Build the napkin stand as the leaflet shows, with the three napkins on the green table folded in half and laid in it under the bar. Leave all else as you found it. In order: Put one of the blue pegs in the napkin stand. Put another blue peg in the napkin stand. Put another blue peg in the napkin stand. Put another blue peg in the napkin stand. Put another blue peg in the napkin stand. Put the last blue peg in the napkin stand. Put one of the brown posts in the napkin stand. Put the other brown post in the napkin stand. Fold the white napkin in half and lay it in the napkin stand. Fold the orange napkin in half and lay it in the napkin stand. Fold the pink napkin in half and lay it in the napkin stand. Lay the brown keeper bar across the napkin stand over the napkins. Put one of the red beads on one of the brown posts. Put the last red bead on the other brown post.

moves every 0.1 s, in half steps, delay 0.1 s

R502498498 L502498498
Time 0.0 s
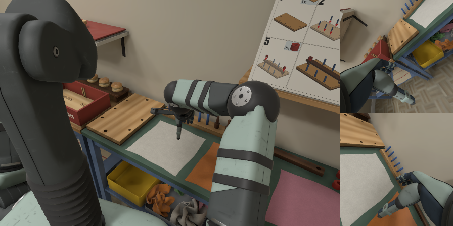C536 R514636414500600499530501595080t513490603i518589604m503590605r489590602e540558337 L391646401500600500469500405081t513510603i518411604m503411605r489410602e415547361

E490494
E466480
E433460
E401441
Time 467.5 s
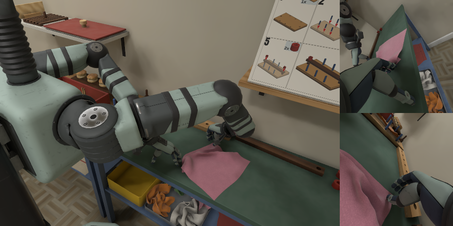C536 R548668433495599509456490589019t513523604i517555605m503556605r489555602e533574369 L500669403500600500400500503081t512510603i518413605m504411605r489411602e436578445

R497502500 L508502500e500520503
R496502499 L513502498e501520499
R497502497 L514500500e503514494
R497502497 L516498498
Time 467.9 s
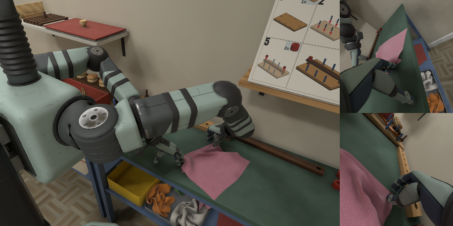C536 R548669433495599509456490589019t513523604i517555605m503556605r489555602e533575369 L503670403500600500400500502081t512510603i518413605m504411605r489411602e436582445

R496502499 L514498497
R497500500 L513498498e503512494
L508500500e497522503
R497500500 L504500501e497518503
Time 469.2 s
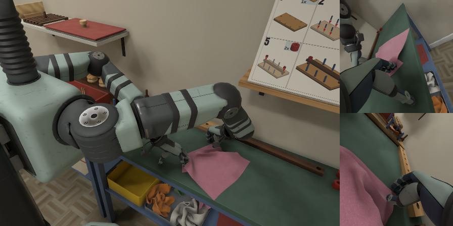C536 R548671433495599509456490589020t513523604i517555605m503556605r489555602e533576370 L507670403500600500400500503081t512510603i518413605m504411605r489411602e436586444

L499504499
Rt500500501
R497502500
L497502500m500499500
hold
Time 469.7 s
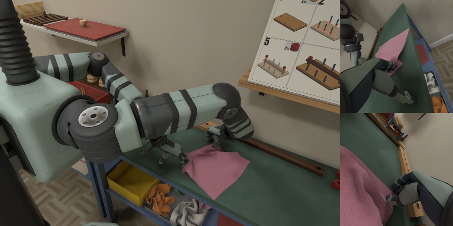C536 R548671433495599509456490589020t513523605i517555605m503556605r489555602e533576370 L507671403501600500400501502081t512510603i518413605m503411605r489411602e436586444

hold
L496502501
R493502501 L494502503500502503500
R489502506 L493502504500506503500
R486502511t500501499 L490502507501508501500
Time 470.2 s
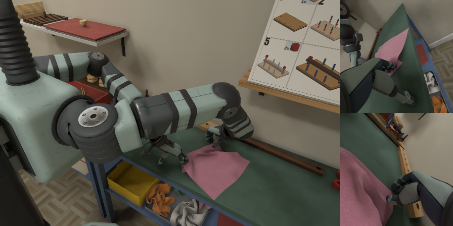C536 R548671434496599509456490589022t512520605i517555605m503556605r489555602e533576370 L506671403500600500400500504081t512510603i518413605m503409605r489410602e436586444

R482502513t501503499 L486502509500510500500
R478500517t501506499 L485502510499512501500
R475500520t502506499 L483502511499514501500i500498499m500504501
R475498520t502505499 L480502511501514501500m500505501
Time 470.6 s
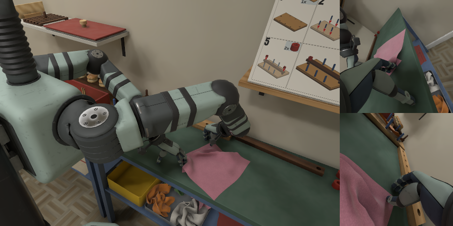C536 R544671437496599509456490589021t512521605i517555605m503556605r489555602e532575373 L504671405501600500401501513081t512510603i518413605m504406604r489410602e433585448

R475498517t502505499 L480502511501514501500i500497499m500506501
R476498519t501502500 L482502510500514503500i500497499m499507501
R476498519t500499500 L482502510500514503500m499508501
R478498520t499498501 L480504511499514501500m499508502
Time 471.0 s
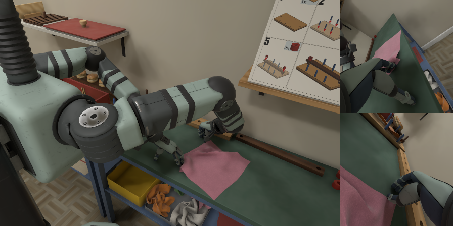C536 R539671442495599509456490589017t513525604i517555605m503556605r489555602e530574376 L501671408500600500403500524081t513511603i518411604m503407604r489410602e431583451

R476500519 L479504513500512500500m500508502
R476502516 L477504514501512501500m500509502
R476502516t501500500 L479504516500512503500m500510502
R475502517 L477504517500512503500
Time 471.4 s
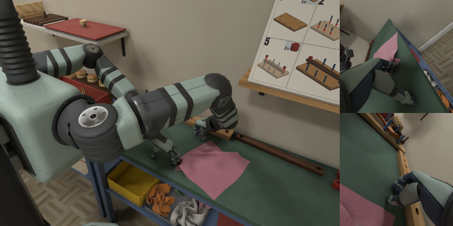C536 R535671445496599509456490589022t511521605i517555605m503556605r489555602e529574379 L498671410501600500406501533081t513511603i518411604m503408605r489410602e428582454

R472502517t502503499 L476504519500512503500m500510502
R473500516t503504499 L476504519500512503500m500510502
R473500516 L476504519500512503500m500511502
R473498516 L476504519503512503500
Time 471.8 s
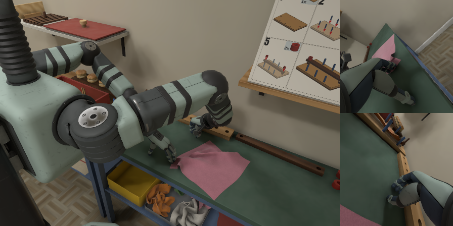C536 R530671449495599509456490589020t513523604i517555605m503556605r489555602e527573382 L494671414501600499409502542081t513511603i518411604m503409605r489410602e424580457

R475498514t501502500 L477504517503512503500
R477498514t500501500 L477504517501510504500m501510501
R480500511t499499500 L479504516500508503500m501510501
R482502510 L482506513500508503500
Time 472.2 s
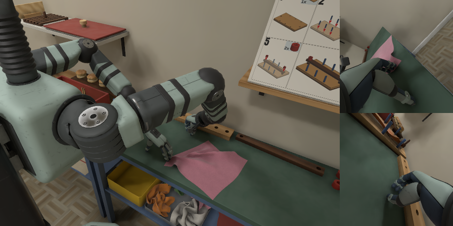C536 R525671452495599509456490589018t513524604i517555605m503556605r489555602e525573384 L490671417501600500413501549081t513511603i518411604m504411605r489410602e422579459

R483502509 L483504511500506503500m500509501
R486504506 L486504509501504504500
R490502504 L490504507
Rt502504500 L493506504501502501500
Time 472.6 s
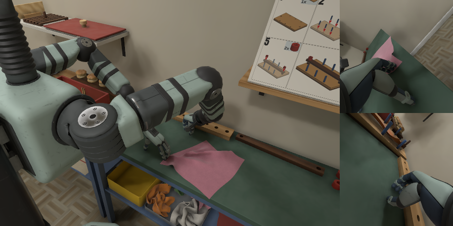C536 R523671454496599509456490589022t511520604i517555605m503556605r489555602e524573386 L489671418501600499414501552081t513511603i518411604m504412605r489410602e421578460

Rt503504500 L493506504m500507502
hold
Rt503505500
R497496500500500500500t503501500i500504500m500503500r501504500 Lm500507501
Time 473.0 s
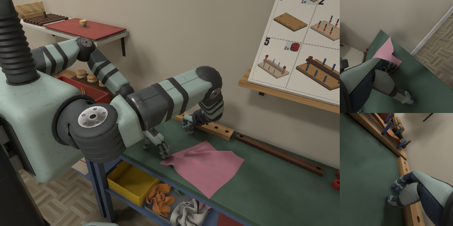C536 R523671454496599509456490589022t512521605i517555605m503556605r489555602e524573386 L489671418502600499415502552081t513510603i518411604m504411606r489410602e420578461

R496494499t503496500i500507500m500507500r501508500
R497486497499500499500t500490500i500510500m500510500r500511500
R499476496t499487500i500511500m500511500r500511500
R501468493496498499500t499487500i500511500m500511500r500511500 Lm499507501
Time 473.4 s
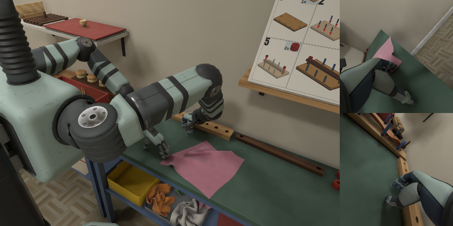C536 R523668454496600508456491589038t513514605i518565605m503566605r489566602e524569385 L489671419502600499415502552081t513510603i518411604m504411605r489410602e420579461

R507466487494500497500t499487500i500511500m500511500r500511500 Lm499506501
R511468480493500496500t500488500i500511500m500511500r500511500
R518480470494500497500t500488500i500511500m500511500r500511500
R524490464494500497500t500489499i500509500m500511500r500511500
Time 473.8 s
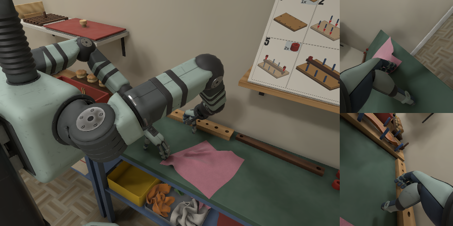C536 R526662449498600504455496589068t513499605i518580606m503579605r490580603e524563383 L489671418501600499415502552081t513510603i518411604m503411605r489410602e420579461

R525494463t500491498i500509499m500510500r500510500
R522496463496500499500i500506499
R524498464494500497500
R524498464
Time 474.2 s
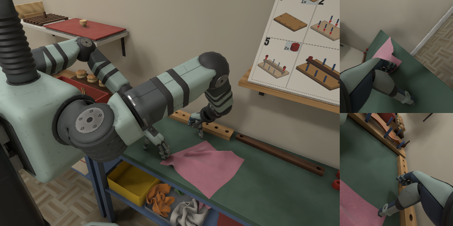C536 R532662441500600500455500590080t513490603i518589604m503589605r489590603e526560379 L489671418501600499415502552081t513510603i518411604m503411605r489410602e420578461

R524498462496500499500
R524496462496500499500
R524496464494500497500 Lm500506502
R524498464
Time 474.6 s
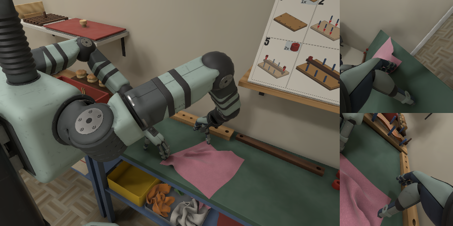C536 R538661433501600497456503590080t513490603i518589604m503589605r489590603e528558375 L489671418501600499415502552081t513510603i518411604m503411605r489410602e420578461

R525498463497500497500
R524502464497500497500 Lm500505501
R521510470496500499500
R515518476
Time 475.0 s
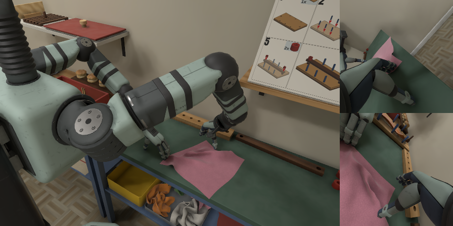C536 R544662425502600495456506589080t513490603i518589604m503589605r489590603e529559371 L489671418502600499415502552081t513510603i518411604m503411606r489410602e420578461

R508522486499500499500
R503522491
R500516497
R499510499 Lm499505501
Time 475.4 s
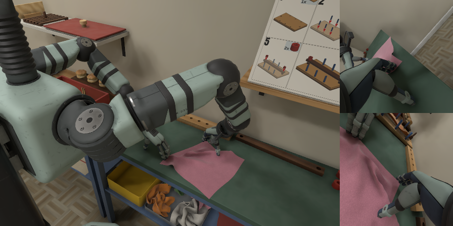C536 R546667423503600494456507589080t513490603i518589604m503589605r489590603e530562371 L489671419502600499415502552081t513510603i518411604m504411606r489410602e420578461

R499504499
hold
hold
R496498499500502500500
R494500497500506500500
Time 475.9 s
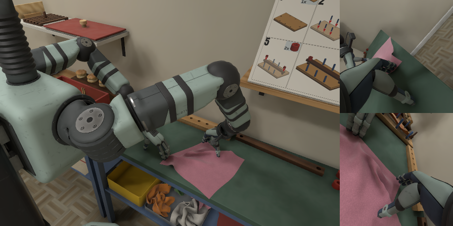C536 R546668423503600494456507589080t513490603i518589604m503589605r489590603e531563371 L489671418502600499415502552081t513510603i518411604m503411605r489410602e420578461

R494502497500508500500
R494500497500508500500 Lm500504500
R494500497500508500500
R493502496500508500500
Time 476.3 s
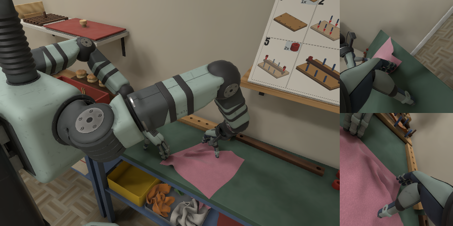C536 R545668422502600494461506592080t513490603i518589604m503589605r489590603e531562371 L489671419501600499415502552081t513510603i518411604m503410605r489410602e420579461

R493502496500508500500
R493500496500506500500
R494500497501506499500 Lm499505502
R494500497501508499500
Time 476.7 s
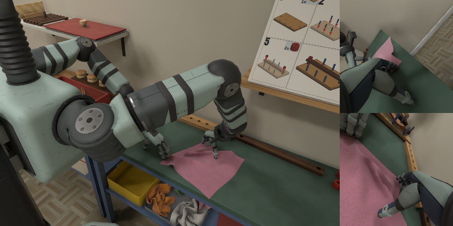C536 R544669421502600494466506594080t513490603i518589604m503589605r489590603e531561370 L489671419501600499415501552081t513510603i518411604m504410605r489410602e420579461

R494500497500508500500
R494500497501508501500
R494500497501508501500
R493502496500508500500
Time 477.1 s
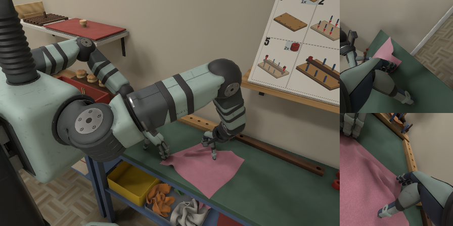C536 R543669421501600495472505596080t513490603i518589604m503589605r489590603e531561369 L488671418501600499415502552081t513511603i518411604m503410605r489410602e420578461

R494502497500508500500
R494500497500506500500
R493500496500506500500
R494502497500508500500 Lm500505501
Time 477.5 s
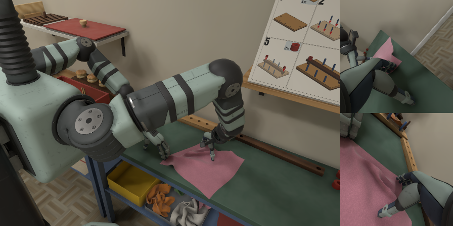C536 R542670420501600495477505597080t513490603i518589604m503589605r489590603e531560369 L489671418501600499415502552081t513511603i518411604m503410605r489410602e420578461

R496500499
hold
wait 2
R497500500
R497502500
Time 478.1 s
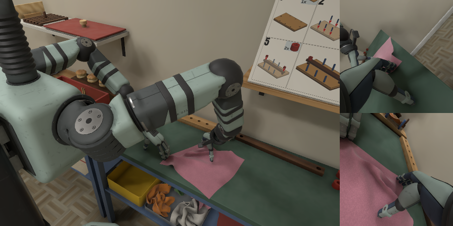C536 R542670420501600495480505598080t513490603i518589604m503589605r489590603e531560369 L489671419501600499415502552081t513511603i518411604m503410605r489410602e420578461

R497502500
R499502499
R499502499
R499502499
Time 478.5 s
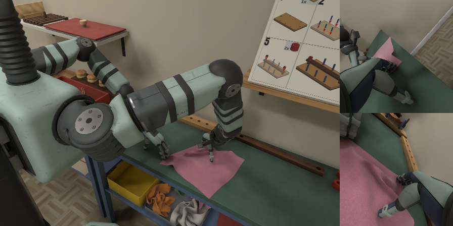C536 R542671420501600495480505598080t513490603i518589604m503589605r489590603e531561369 L489671419501600499415502552081t513511603i518411604m503410605r489410602e420578461

hold
R497502500
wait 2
Rm501501500
hold
R496502501499498499500
R494502506 Lm499504501
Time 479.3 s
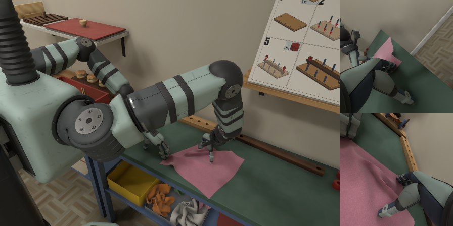C536 R542671420501600496480505598080t513490603i518589604m503589605r489590603e531561369 L489671418501600499415502552081t513511603i518411604m503410605r489410602e420579461

R490502510499496501500
R489502514499492501500m501504500
R487502518499490499500
R487502521499490499500m501505500
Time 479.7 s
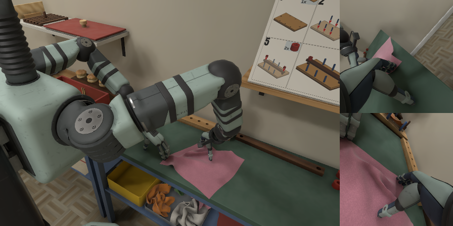C536 R540671423501600496475504597080t513490603i518589604m503587605r489590603e530562371 L489671418501600499415502552081t513511603i518411604m503410605r489410602e420579461

R485502521497490500500m501506500 Lm500504501
R485502521497490500500
R485504521499490501500m501507499
R483504523500490500500
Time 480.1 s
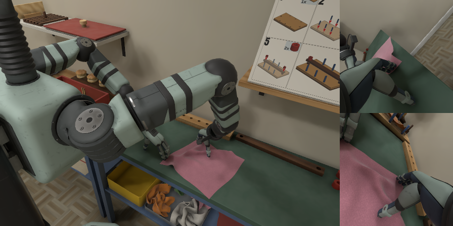C536 R538671427501600496469504595080t513490603i518589604m503587606r489590603e529563374 L488671418501600499415502552081t513511603i518411604m503410605r489410602e420579461

R482502521499490499500m501508499
R480502520497490500500
R480502520497490500500
R480502520499492499500
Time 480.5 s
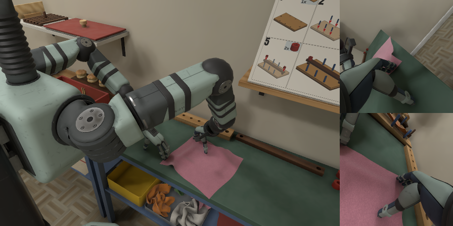C536 R535671432502600496462505593080t513490603i518589604m503591605r489590603e528564378 L489671419501600499415502552081t513511603i518411604m503410605r489410602e420579461

R479502519499492499500
R480502517499492501500m500503499
R483502514499492501500
R486504511499494499500
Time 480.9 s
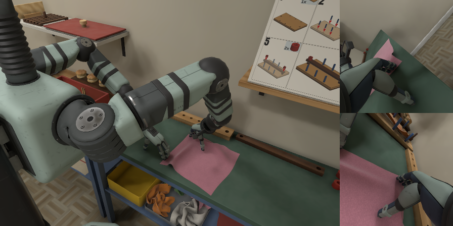C536 R532671436502600496458504590080t513490603i518589604m503591605r489590603e526564381 L489671419501600499415502552081t513511603i518411604m503410605r489410602e420579461

R489502509499496499500m501502499
R490502507497496500500
hold
R494502500m501503500
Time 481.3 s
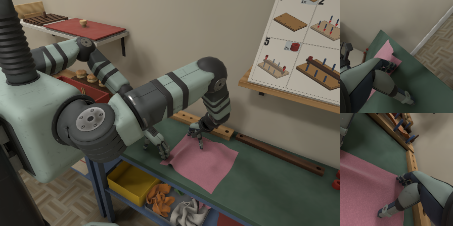C536 R531671437502600496456505590080t513490603i518589604m503590604r489590603e525565382 L489671419501600499415502552081t513511603i518411604m503410605r489410602e420579461

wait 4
Rm502503501
hold
L494504503
R490504501 L492504506
R487504504 L487504507
R480502506 L482504510
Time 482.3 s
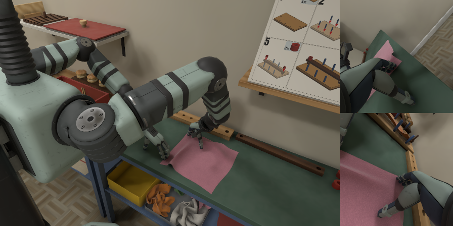C536 R530671437502600496456504590080t513490603i518589604m503588606r489590603e525564382 L488671419501600499415501552081t513511603i518411604m503409605r489410602e420578461

R475502509m502505499 L479504513m500507502
R472502512m502505499 L473504516
R470502513 L470504516m500508502
R469502514 L470504516m500510502
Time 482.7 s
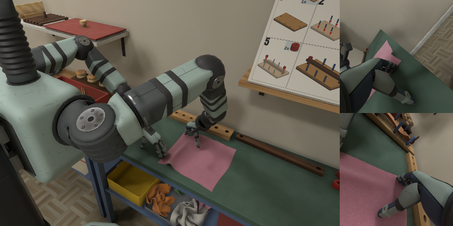C536 R526671440502600496456505590080t513490603i518589604m504590606r489590603e523564384 L484671421501600499415501552081t513511603i518411604m503407605r489410602e416577463

R469502514m501504499 L470504516
R470502513 L468504516m500511501
R470502513m500503499 L468504516
R470502516 L469506517m501510501
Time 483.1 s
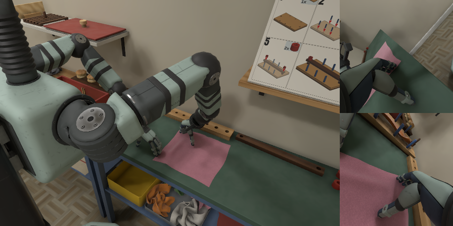C536 R521671443502600496456505590080t513490603i518589604m504591605r489590603e521563387 L479671424501600499415501552081t513511603i518411604m503409605r489410602e412576466

R472502514 L469504517m501509501
R472502512m501502500 L469504514
R473502510m501502500 L473504513
R477502509 L477504511
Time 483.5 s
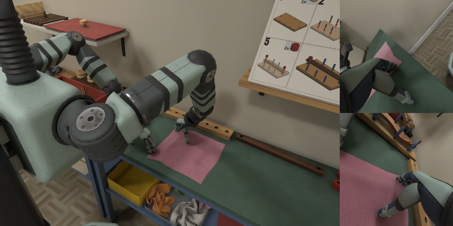C536 R515671446502600496456505590080t513490603i518589604m503591605r489590603e519563390 L474671427501600499415501552081t513511603i518411604m503411605r489410602e408575468

R480504509 L479504510
R483504506 L483504509
R489504503 L486504506m500507501
R492504500
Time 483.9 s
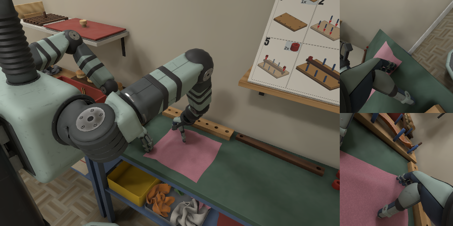C536 R513671447502600496456505590080t513490603i518589604m503589605r489590603e518563391 L471671429501600500415501552081t513511603i518411604m504411605r489410602e405574469

Rm502504500
Lm500506502
hold
Rm503504500
R494504500m503504500 L494506503
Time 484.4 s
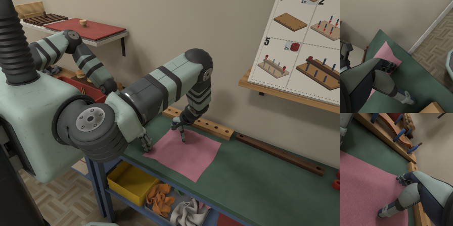C536 R512671447502600496456504590080t513490603i518589604m503589605r489590603e518563391 L470671429501600499415501552081t513511603i518411604m503411606r489410602e405574469

R493502501t500508501i500497501m501498500r500497500 Lt500493501i500502501m500505500r500504500
R489502503t500511501i500494501m500494500r500494500 L493504504t500489501i500506501m500506499r500507500
R487502507t500513501i500491501m500490500r500491499 L490504504t500487501i500509501m500509500r500510500
R483502511t500512500i500490500m501489500r500490499 L490502504t500488500i500510500m500500501r500511500
